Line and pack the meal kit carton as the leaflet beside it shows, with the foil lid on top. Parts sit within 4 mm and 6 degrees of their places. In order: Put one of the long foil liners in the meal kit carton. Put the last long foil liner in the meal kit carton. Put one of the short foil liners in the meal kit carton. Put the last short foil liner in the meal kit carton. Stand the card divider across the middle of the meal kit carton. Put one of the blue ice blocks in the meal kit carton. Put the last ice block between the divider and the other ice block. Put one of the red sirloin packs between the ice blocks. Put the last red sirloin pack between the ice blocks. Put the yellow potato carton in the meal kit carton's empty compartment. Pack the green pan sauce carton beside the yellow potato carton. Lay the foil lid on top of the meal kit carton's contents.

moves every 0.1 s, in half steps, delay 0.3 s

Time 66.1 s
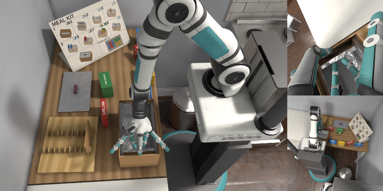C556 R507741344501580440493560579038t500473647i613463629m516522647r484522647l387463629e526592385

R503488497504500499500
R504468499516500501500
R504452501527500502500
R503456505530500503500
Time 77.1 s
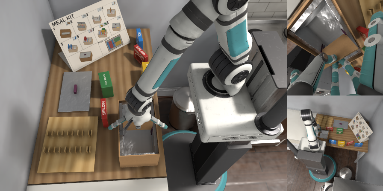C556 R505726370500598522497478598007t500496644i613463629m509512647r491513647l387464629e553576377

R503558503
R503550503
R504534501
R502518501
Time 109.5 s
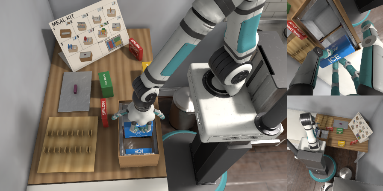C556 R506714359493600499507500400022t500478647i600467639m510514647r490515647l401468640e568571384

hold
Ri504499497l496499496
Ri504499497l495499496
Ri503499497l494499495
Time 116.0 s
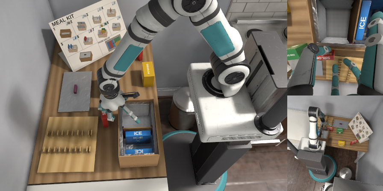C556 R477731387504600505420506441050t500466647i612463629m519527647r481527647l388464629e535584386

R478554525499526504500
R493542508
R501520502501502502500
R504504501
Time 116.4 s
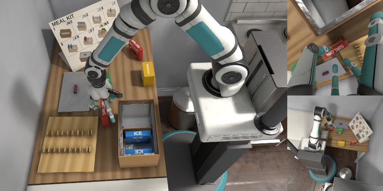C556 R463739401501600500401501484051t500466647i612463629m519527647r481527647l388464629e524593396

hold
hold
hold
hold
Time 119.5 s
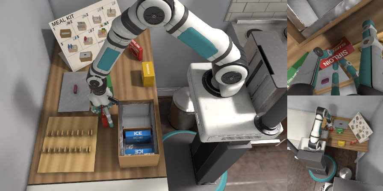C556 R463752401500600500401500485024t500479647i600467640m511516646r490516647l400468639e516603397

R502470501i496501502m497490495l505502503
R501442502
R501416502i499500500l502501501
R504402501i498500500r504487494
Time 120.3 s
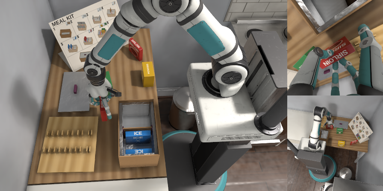C556 R463733401500600500401500485024t500479647i591470644m511516646r489516647l411471645e525592396

R560442439500444500500
R571468425500432500500m498490496r503487494
R577488419501424498500
R579500418501420498500
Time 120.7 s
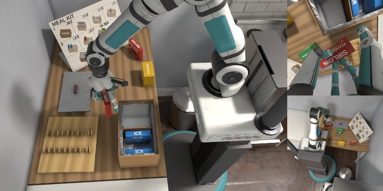C556 R470713394499600500408499462024t500479647i590471645m511516646r489516647l411471645e541581393

R582504416498420499500
R581504418498422499500
R576504427498428499500
R568504435499436498500
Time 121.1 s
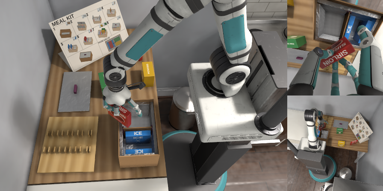C556 R487712375500600501445500416024t500479647i589471645m511516646r489516647l411471645e554575387

R551502449498450499500
R536500465498466499500
R519498485500482500500t500515492m499490495r502487494
R505498497
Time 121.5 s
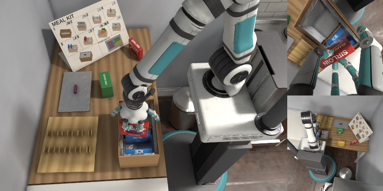C556 R503713359500600500495500400024t500479647i589471645m511516646r489516647l411471645e563572383

R499498502498500499500
hold
hold
Ri506498497m500490496l495498497
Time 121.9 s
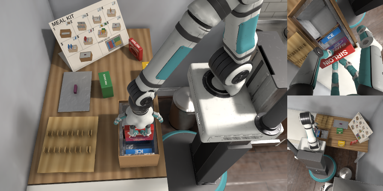C556 R506713355499600500507500400024t500479647i589471645m511516646r489515647l411471645e565572382

Rt500513493i508498496r502490496l493498496
Rl493497496
Ri507498496l493497496
Ri506498496l493498496
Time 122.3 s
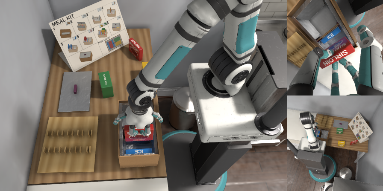C556 R506713355500600500507500400024t500479647i592470643m511516646r489516647l409470644e565572382

Ri505498496l494498496
Ri504498497l496499497
Ri505498496m499491496l496499497
hold
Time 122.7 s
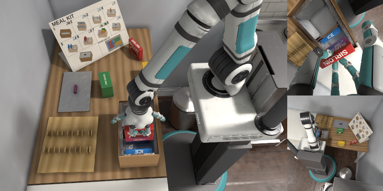C556 R506713355500600500507500400024t500479647i600468639m511516646r489516647l400467639e565572382

hold
Ri504499496l497499497
Ri505499496l496499497
Ri505498495l496499496
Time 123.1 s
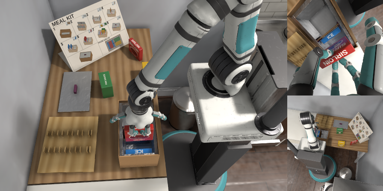C556 R506713355500600500507500400024t500479647i605466635m511516646r489516647l396466636e565572382

Ri504499497l496498496
Rl496499496
Rl497499497
hold
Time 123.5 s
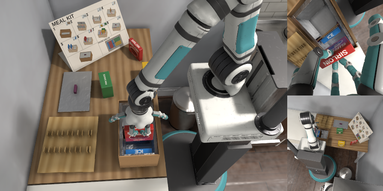C556 R506713355500600500507500400024t500479647i610464631m511516646r489516647l392465633e565572382

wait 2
R502514501503500503500
R502534501507500504500
R502552501505500504500
R501564502
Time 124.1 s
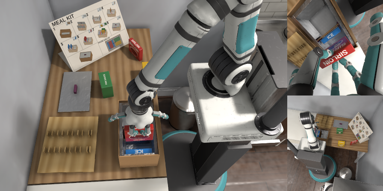C556 R506713355500600500507500400024t500479647i612464629m511516646r489516647l390464630e565572382

R501568502504500501500
R501568502506500500500
R502564501508500500500
R502560501512500502500
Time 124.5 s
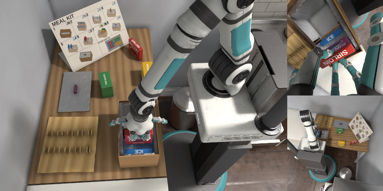C556 R506725355498600503507503400024t500479647i612464629m511516646r489516647l390464630e555575377

R502550499514500502500
R502538499514500502500
R503526503
R503516505
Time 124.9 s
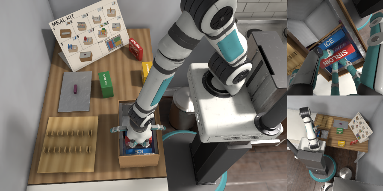C556 R506738355498600509507509401024t500479647i612464629m511516646r489516647l390464630e542584368

R502504507498500501500
R502498507496500501500
R502498507494500500500
R503502505
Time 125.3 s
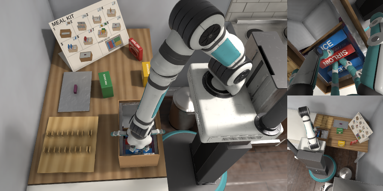C556 R506747355497599517507517402024t500479647i612464629m511516646r489516647l390464630e537589362

R501502504498500499500
R501504502
hold
hold
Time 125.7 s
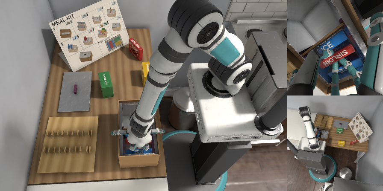C556 R506748356497599513507514401024t500479647i612464629m511516646r489516647l390464630e536589364

R501500502t500510495m499493497r501493497
R501502502t500503498m500498499r500497499l499500500
Rt500499500m500501500r500501500l500501500
R501504502m501501500r499501500l501500500
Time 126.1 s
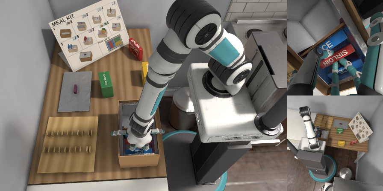C556 R506748356497599513507513401024t500479647i612464629m511516646r489516647l390464630e536589363

R501502502r499501500
R502498501t500500499m502502500r499501500
R502494501t500498499m503504500r497503500
R502490501t500497499m504505501r497504500
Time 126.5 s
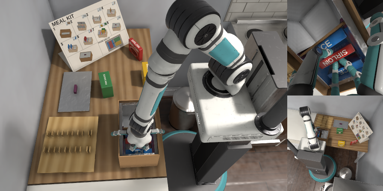C556 R506749356497599513507513401025t500476647i612464629m511515645r489516647l391465631e535590363

R504486501m503505501
R503484503m501502501r499501500
R501478502t500500501m499499500
R501468502498500499500
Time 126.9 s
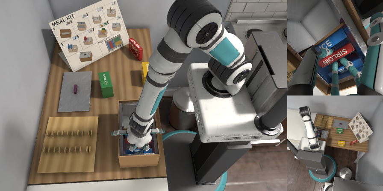C556 R506747356497599513507513401032t500474646i612464629m514519645r487519647l392465632e536589364

R501452504489500497500t500502500m500499500r499501500l498499499
R500438506478500496500i501500500m500500501l499500501
R502448507478500496500m501501501l497499499
R503476503l497499498
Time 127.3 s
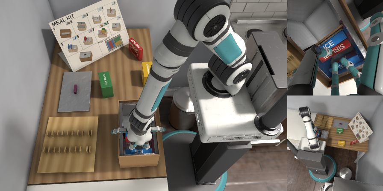C556 R506743356497599513507513401033t500473647i612464629m514519646r486519647l392465632e540586366

hold
hold
hold
hold
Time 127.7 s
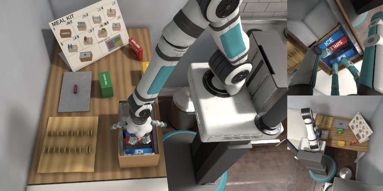C556 R506733356500600500507500400034t500475647i613464629m514520647r485520647l388464630e547579374

hold
R501498502
hold
R501498504
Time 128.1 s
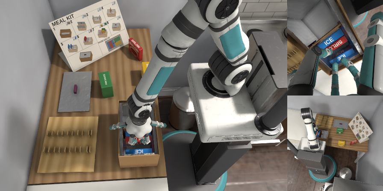C556 R506733356500600500507500400034t500475647i613464629m514520647r485520647l387463629e547579374

hold
R501498502
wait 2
R502476520500504500500t500497500m502503500r498502500
R501460544500508500500t500493500m504506500r496505500
R501474580500514500500t500492500m505507500r495506500
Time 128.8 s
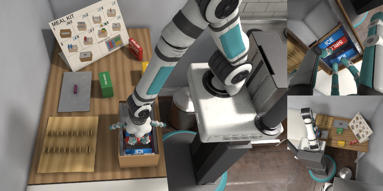C556 R506733356500600500507500400034t500475647i613464629m514520647r485520647l387463629e547579374

R500500611500520500500
R496510622500522500500r498503500
R496512622500522500500
R498512623502522501500
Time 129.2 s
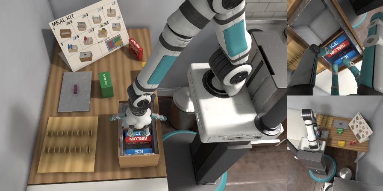C556 R506728366500600500501500400045t500469647i613464629m518524647r482524647l387463629e552576381

R500514625502522501500
R498514625502522501500
R498512625502524499500
R498512625502524499500
